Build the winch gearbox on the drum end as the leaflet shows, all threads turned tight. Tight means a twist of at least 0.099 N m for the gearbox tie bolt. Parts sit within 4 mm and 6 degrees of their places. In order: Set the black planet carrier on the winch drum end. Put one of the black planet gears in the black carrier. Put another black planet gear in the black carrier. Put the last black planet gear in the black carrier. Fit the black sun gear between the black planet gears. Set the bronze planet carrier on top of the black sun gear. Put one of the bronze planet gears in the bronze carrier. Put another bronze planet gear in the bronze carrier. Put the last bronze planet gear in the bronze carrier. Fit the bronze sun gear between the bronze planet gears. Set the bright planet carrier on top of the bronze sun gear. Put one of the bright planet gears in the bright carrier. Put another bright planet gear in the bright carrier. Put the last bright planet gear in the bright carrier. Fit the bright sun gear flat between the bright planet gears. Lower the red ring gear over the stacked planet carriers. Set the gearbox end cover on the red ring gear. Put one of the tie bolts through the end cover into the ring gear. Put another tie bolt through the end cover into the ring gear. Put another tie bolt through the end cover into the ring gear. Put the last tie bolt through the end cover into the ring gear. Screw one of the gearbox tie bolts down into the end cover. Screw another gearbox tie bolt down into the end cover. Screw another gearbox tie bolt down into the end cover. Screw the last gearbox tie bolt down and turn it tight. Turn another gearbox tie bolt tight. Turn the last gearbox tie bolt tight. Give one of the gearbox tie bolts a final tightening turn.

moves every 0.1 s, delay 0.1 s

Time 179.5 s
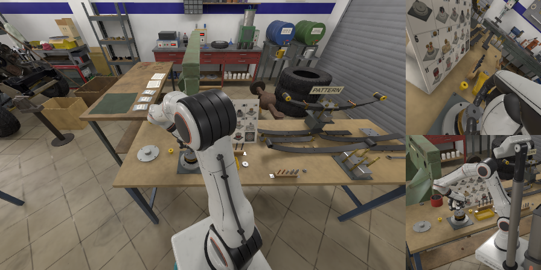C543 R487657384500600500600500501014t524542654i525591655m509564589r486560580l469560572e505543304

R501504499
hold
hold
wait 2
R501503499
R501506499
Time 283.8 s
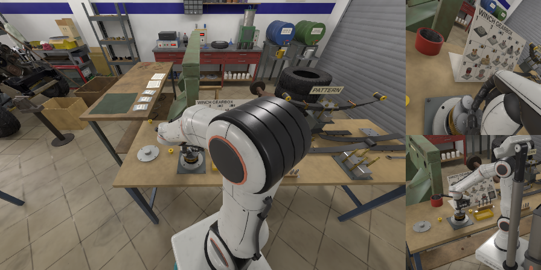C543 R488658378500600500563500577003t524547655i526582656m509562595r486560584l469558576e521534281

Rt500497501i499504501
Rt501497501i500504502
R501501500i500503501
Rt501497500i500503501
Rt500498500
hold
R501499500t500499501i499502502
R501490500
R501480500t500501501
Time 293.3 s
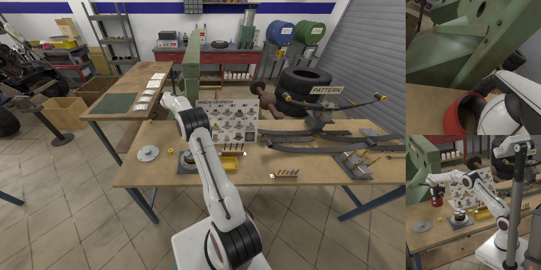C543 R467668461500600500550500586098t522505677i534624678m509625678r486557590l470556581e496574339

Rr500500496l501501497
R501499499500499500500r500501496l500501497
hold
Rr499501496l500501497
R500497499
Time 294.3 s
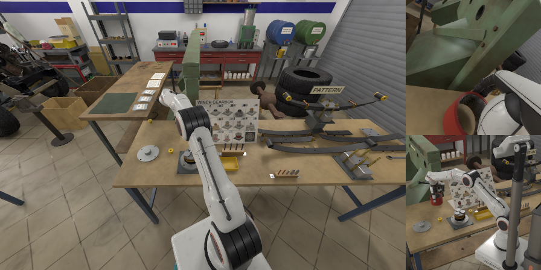C543 R465661459500600500550500587098t521505677i534624678m509625678r486559580l469559573e496571336

R482460466r500502499
R491470459499501500500
R503475455499503500500
R512479452499504500500
R516481452499504500500
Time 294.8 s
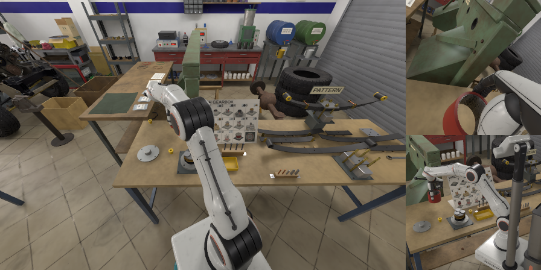C543 R459644440500600501551499586098t521505677i534624678m509624678r486561579l469559572e498555322

R518483452499505500500
R521484453499505500500
R522486453498505500500
R523487454498505500500
R523487454498505499500
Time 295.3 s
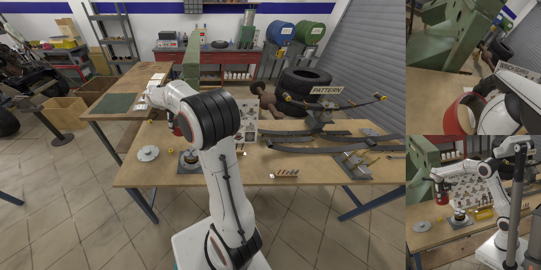C543 R469638415500600502558499581098t521505677i534624678m509624678r486561579l469559572e508541301

R524486454498506499500
R523487454498506500500
R523488454498505500500
R523492455499505499500
R521497460499505499500t503535498
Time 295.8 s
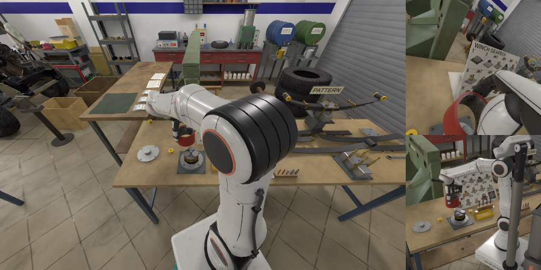C543 R481633390499600501566500575098t521505677i534624678m509624678r486561579l469559572e520534281

R514506472
R507513487498502500500
R502509496
R501500499
R501495500
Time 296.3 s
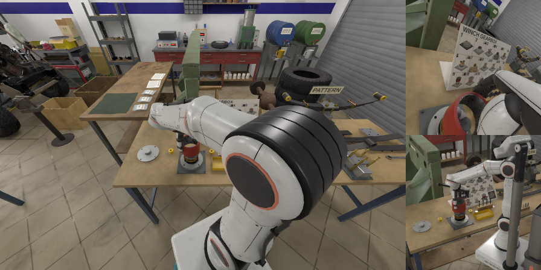C543 R487638378500600501570500572098t522505677i534624678m509624678r486561579l469559572e525534274

hold
hold
hold
R501502499
R501507500
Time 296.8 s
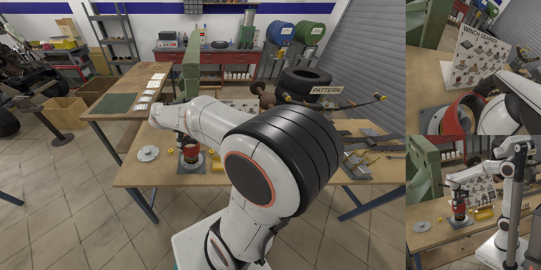C543 R487638378500600500570500572098t522505677i534624678m509624678r486561579l469559572e525534274

R502509500
R502505500
R501503499
R500500499
R501498499
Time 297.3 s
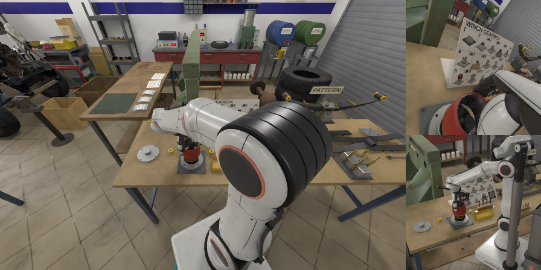C543 R487644378500600500570500572098t522505677i534624678m509624678r486561579l469559572e523534276

hold
hold
Rt501535498m499484498
R500496499
R500502499
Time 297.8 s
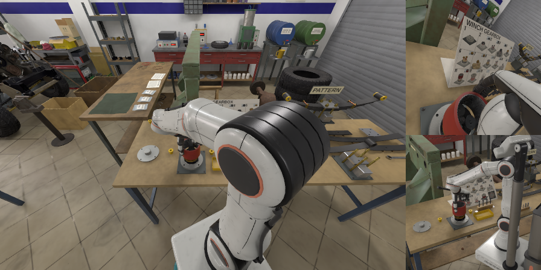C543 R487645378500600500570500572098t522505677i534624678m509624678r486561579l469559572e523534277

R501509499
R501512499
R501512500
R501512500
R501511499
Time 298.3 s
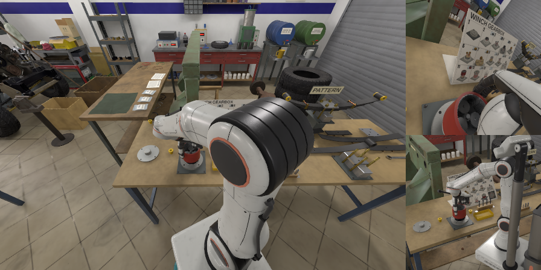C543 R487651378500600500570500572098t522505677i534624678m508624678r486561579l469559572e521534280

R501510499t500535498i499483499
R501509499
R501506499
R502504499
hold
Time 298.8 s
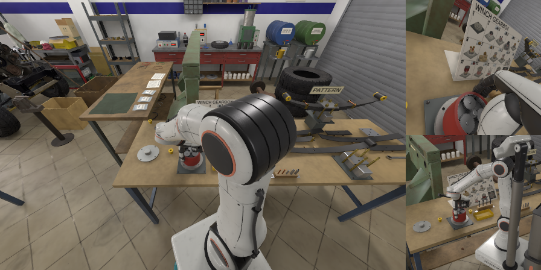C543 R487660378500600500570500572098t521505677i534624678m508624678r486561579l469559572e518535283

R501497499
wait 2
R502501499t500530499i499486500m500487498
Rt500513500i500494500m500494499
Rt500499500i500501500m500501500
Ri500501500m500501500
R501500499t500499500i500502500m500502500
Rt500499500i500502500m500502500
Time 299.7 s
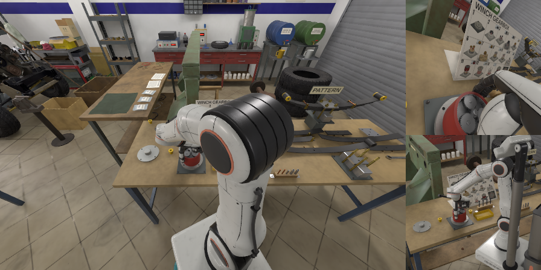C543 R487660378500600500570500572103t522501677i534626678m509626678r486561579l469559572e518535284

Rt500497500i500505500m500505500r500500501l500500501
Rt500495500i500507500m500507500r500499502l500499502
Rt500498500r500497508l501497507
Rt500501500r500498505l501498505
Rt500503500r500496506l501497505
Rr500497505l501498504
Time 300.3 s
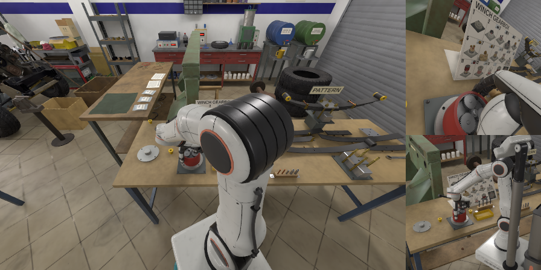C543 R487660378500600500570500572113t522499677i534633678m509633678r486558586l469556578e518535284

hold
Rr500500503l501500503
Rr500501502
Rr500501502l500501502
R501494500r500501502
R501487500
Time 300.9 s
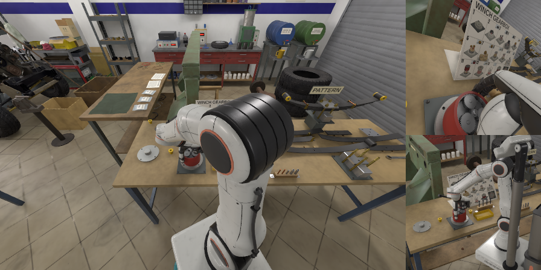C543 R487660378500600500570500572111t522500677i534633678m509633678r486556592l470555584e518535284

R501481500
R501478499
R500476500
R500476500t500502500i499499500m500498500
R496475501t500507500i499493500m500493500
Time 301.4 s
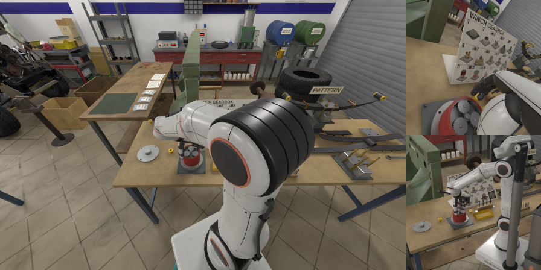C543 R487650378500600500570500572111t522500677i534633678m509633678r486557594l470555584e521534279

R490474502500499500500t500512500i500488500m500488500
R480484504500497500500t500512500i500489500m500488500
R470498506499496500500t500511500i500489500m500488500
R466508508499496500500t500510500i500488500m500488500
R465510508500495500500t499510500i500488500m500488500
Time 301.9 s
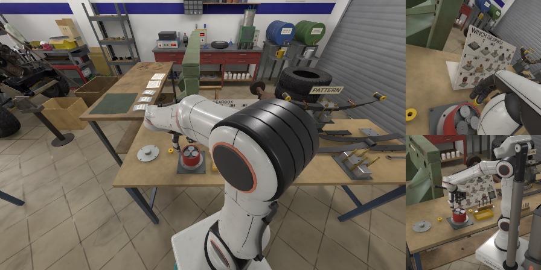C543 R481641380500600500568500573086t522513677i534621678m509620678r486557594l470555584e520534280

R467510507500495500500t499509500i500495500m500495500
R467510507500496501500t500507500i500495500m500495500
R467510508500496501500t500502500i500496500
R466510507501496501500t500499500i500499500m500499500
R466510507501496501500t501508499i500496499m500496499r499500498l500500498
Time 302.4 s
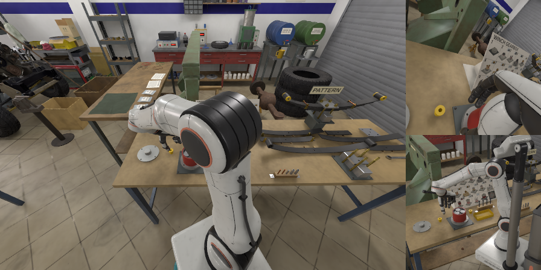C543 R460647384501600499561500579058t521527677i533606678m508606678r486557594l470555584e509537290

R467510507500496501500t500501500i500499500m501500500r499500500l500500501
R467509507500495501500t500506499i500496499m500496499r500500499l500500499
R467509507500495501500t499498500i500501500m500501500r500500501l501500501
R467509507500496502500t500498500
R467510508501496502500
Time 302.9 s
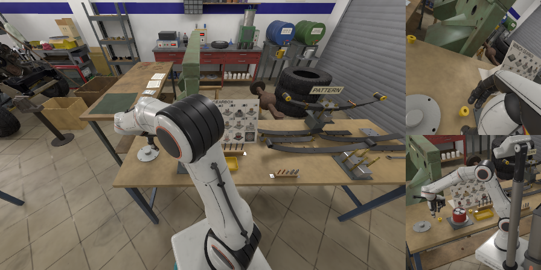C543 R441653388502600499555500584050t521531676i533603677m509603677r486557593l470555584e497543298

R466510508501496501500
R467509507500496501500
R469508506500496501500
R473507506501496501500
R479506505501497501500
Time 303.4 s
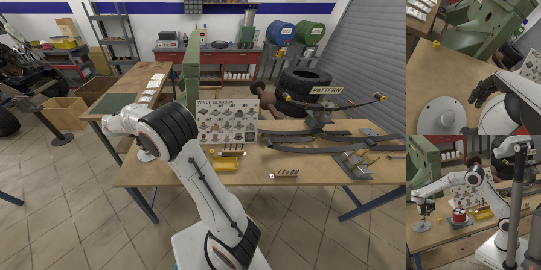C543 R423659392501600499549500587055t521528676i533604678m509604677r486557593l470555585e485551304

R486504503501498501500
R493501502
R498499500500499502500
hold
hold
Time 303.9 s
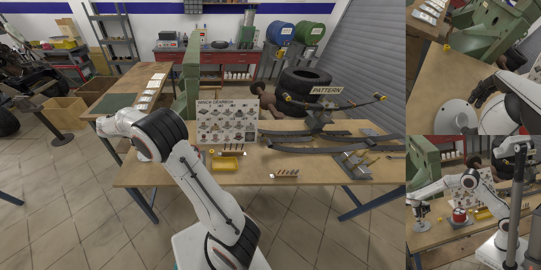C543 R415661394501600500546500589055t521528676i533604678m509604677r486557593l470555585e481555306

hold
hold
R502499500
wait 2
R502508500
R502518500
R501524500
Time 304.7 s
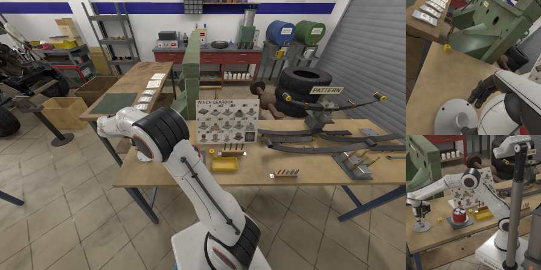C543 R415662394500600500545500589055t521528676i533604678m509604677r486557593l470555585e481555306

R501521500
R502516499
R501510500
R501505500
hold
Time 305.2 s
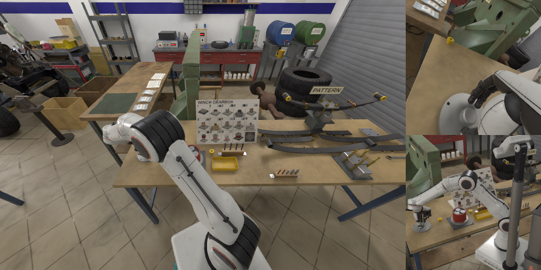C543 R415673394500600500545500589055t521528676i533604678m509604677r486557593l470555585e478558309

hold
Rt500502500i500498500m500498500
R501499499t500504500i500496500m500496500
Rt500504500
Rt500504500i500496500m500496500
Rt500503500i500496500m500496500
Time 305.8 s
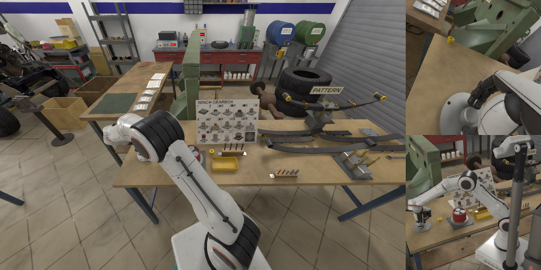C543 R415673394500600500545500589048t522532676i533601678m509601677r486557593l470555585e478558309

Rt500503500m500496500
Rt500503500i500496500m500496500
Rt500503500m500496500
Rt500499500i500496500m500496500
Ri500496500m500496500
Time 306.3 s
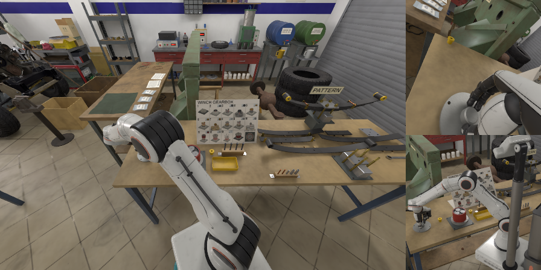C543 R415673394500600500545500589038t522535676i533595678m509595677r486557593l470555585e478558309

Rm500496500
Ri500496500m500501500
Rt500505500i500499500m500499500
Rt501517496i499494498m500493497r500501497l500501497
Rt502523494i498491497m500489496r500500496l501500496
Ri499490497r500500496l501501496
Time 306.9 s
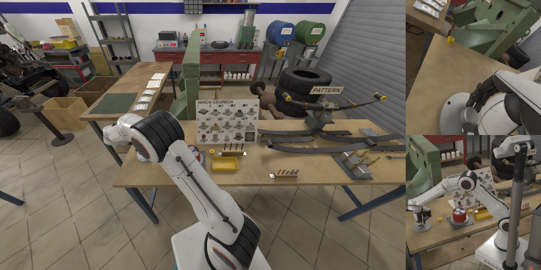C543 R415673394500600500545500589033t522536676i534591678m509591678r486557593l470556584e478558309

Rt502521495i499489497m500489496r500500496l501501496
Rr500500496
Rt501521495r500501496l500501497
Rr500501496l500501497
hold
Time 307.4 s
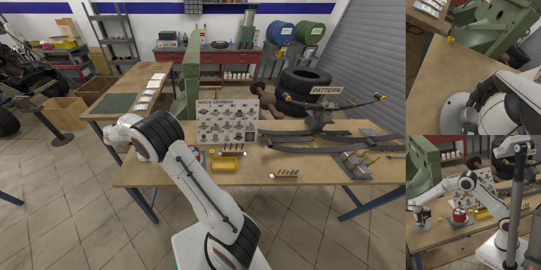C543 R415673394500600500545500589032t522537676i534591677m509591677r486558585l470557577e478558309

R501497500r500501496l500501497
R501487500
R502474500t502523494i498489497m499489496r499501497l500501497
R505459499t502526492i498487496m499487495r499502498
R512451497500501500500t502529491i497485495m499485494
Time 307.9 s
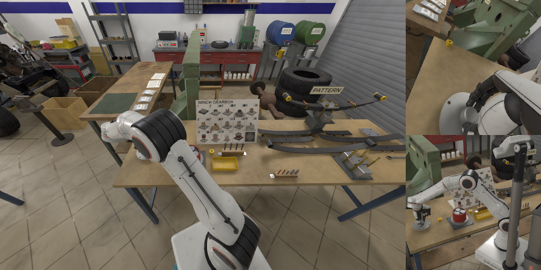C543 R416667394500600500545500589032t522538676i534591678m509591677r486559580l469559573e480556307

R525454494500502500500t502530491r500502499
R538464491500504499500
R546473490500504499500
R548477489500504500500
R551482488499505500500
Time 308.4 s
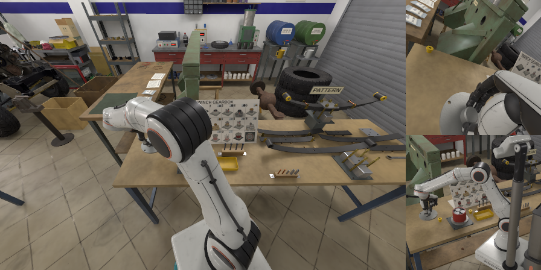C543 R430648391500600500549500587031t522538676i533591677m509590677r486561579l469559572e493545299

R553486488499505499500
R553490489500505499500
R553493488500505499500
R553496488499505499500
R552499488499505499500
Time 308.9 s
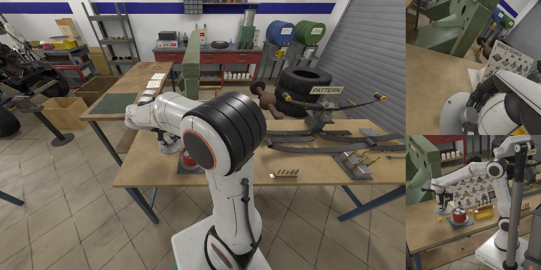C543 R460642384499600500557500582031t522538676i533591677m509590677r486561579l469559572e511536287

R552501488500505498500
R550502488500505498500
R540502491500504499500
R530502493500503499500
R515500497
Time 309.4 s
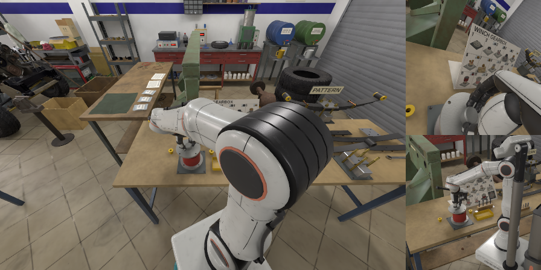C543 R485643379499600500563501577031t522538676i533591677m509590677r486561579l469559572e523534276

R505499499
hold
hold
hold
hold
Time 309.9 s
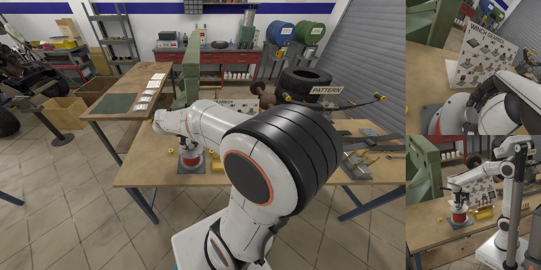C543 R487644379500600500564500577031t522538676i533591677m509590677r486561579l469559572e525534275

hold
R500498500
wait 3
R501503499
R500507499
R500507499
R501505500
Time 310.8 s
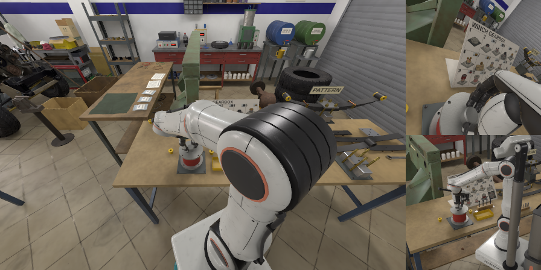C543 R487646379500600500564500577031t522538676i533591677m509590677r486561579l469559572e524534276

R501505499
R501504499
R501502499
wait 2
R501502500t500515496i499492498m500492497
Rt499500500i500499500m500499500
Rt500499500i500501500m500501500
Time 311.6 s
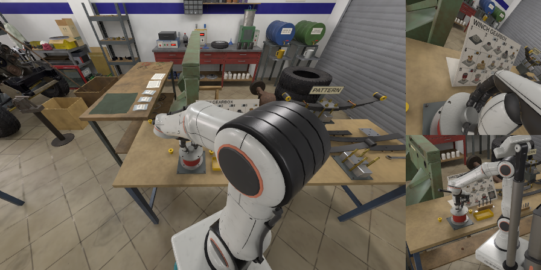C543 R487648379500600500564500577032t522537676i534591678m509590677r486561579l469559572e523534277

Rt500499500i500502500m500502500
Rt500499500i500503500m500502500
Rt500498500i500503500m500503500
Rt500492500i500509500m500511500r500500504l501498505
Rt500487500i500511500m500513500r500498505l500498505
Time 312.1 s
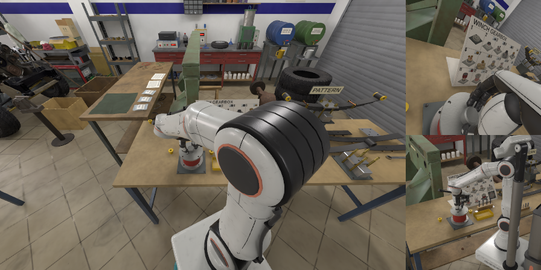C543 R487649379500600500564500577039t521535676i534595678m509594677r486561579l469559572e523534277

Rt500487500i500509500r500497510l501498508
Rt500490500i500505500l501499506
Ri500503500r500500505l500500504
Rt500498501i500503501r500500503l500500502
Rt500504500i500501500r500499504l501499503
Rt501512500i500496500m500497500r500499501l501499501
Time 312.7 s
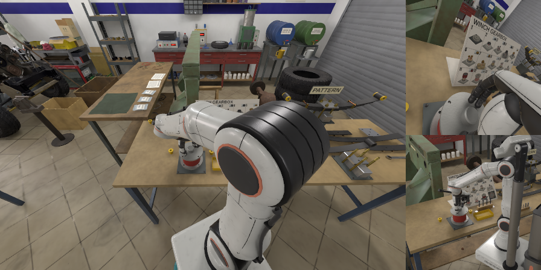C543 R487649379500600500564500577065t521520676i534606678m509606677r486558591l469557582e523534277

Rt501520498i499492499m500493499r500500496l501500497
Rt501523497i499490499m500491498
Rt499496501i500504501m500503501r500500502l500500502
Rt499488501i501508501r500500503l500500503
Rt499486501i501510501r500500503
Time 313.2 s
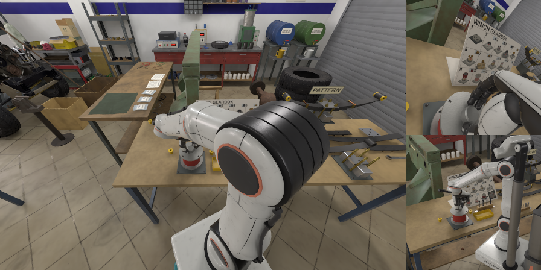C543 R487649379500600500564500577040t522537675i533599677m509600677r486557590l470556581e523534277

R501495500t500490501i501506500m500502500r500500502l500500501
R500485499m500502500
R500476499t500501500i500499500
R501473500t500505500
R501478500i499497500
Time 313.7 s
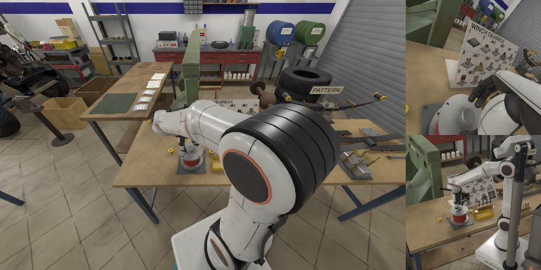C543 R487643378500600500564500577064t521522677i534609678m509606678r486557594l469556584e525534274

Rt500503500
Ri500499500
hold
R501499500
hold
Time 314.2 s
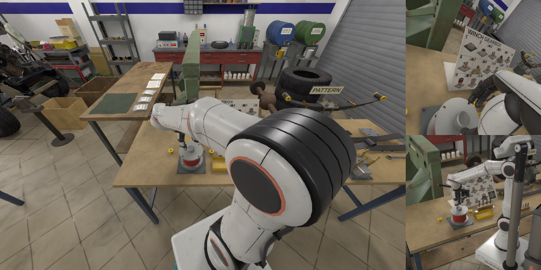C543 R487638378500600500564500577058t521527677i534606678m509607678r486557594l469556584e526533273

R501498500e501504498
Re502508497
Re503512496
Re503515495
Re504518495
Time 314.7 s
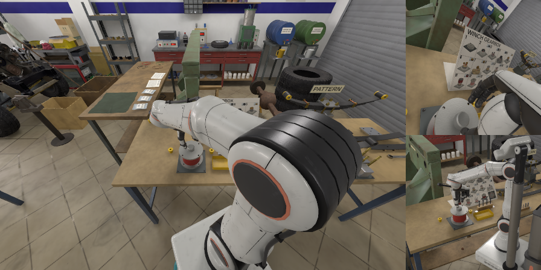C543 R487634379500600500564500577058t521527677i534606678m509607678r486557594l469556584e527533272

Re504519495
Re503519495
Re503519496
R500500500e502517497
Re502514498
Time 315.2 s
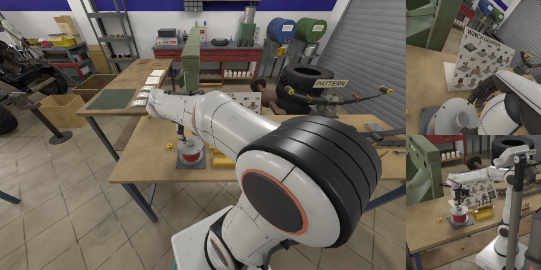C543 R487624379500600500564500577058t521527677i534606678m509607678r486557594l469556584e529534269

R500500500500499500500
Re500505499
hold
hold
hold
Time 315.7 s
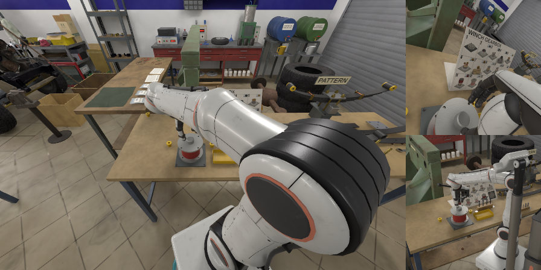C543 R487620379500600500564500577058t521527677i534606678m509607678r486557594l469556584e530534268

hold
R506499501500498500500t500503500i500497500m500498500
R512497503500494500500t500508500i500492500m500492500
R518496504501491500500t500513500i500488500m500488500
R521495505501489499500t500512500i500488500m500488500
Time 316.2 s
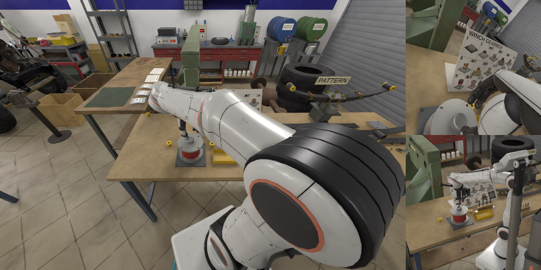C543 R490620380500600500559500581047t521532677i534600678m509601678r486557594l469556584e531534266

R524496505502488499500t500511500i500489500m500488500
R525496507502487499500t500503499i500497499m500498499r500500499
R526497506502487500500i500498500m500499500r499500500
R526498506502487500500t500500499i500499500m500499500
R526500506502487499500t500505499i499496499m500496499r500500499l501500499
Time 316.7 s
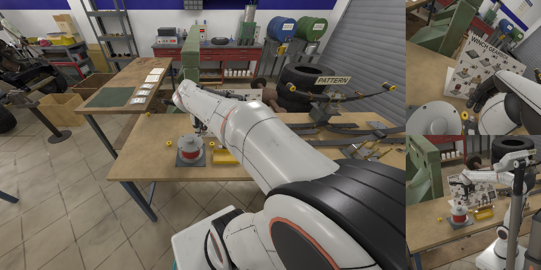C543 R502618383501600501540498592026t521543676i534590678m509591678r486557594l469556584e533535256

R526500507502486499500t500500501i500498500m500498500r501500500l501500500
R526501507502486500500i500501500
R527502507503487500500t500502500i500499500m500498500r500500499l500500499
R527504506503487500500t500502500i500500501m500499500r499500500l500500501
R526505506502487500500t500504499i500499500m500499500l500500501
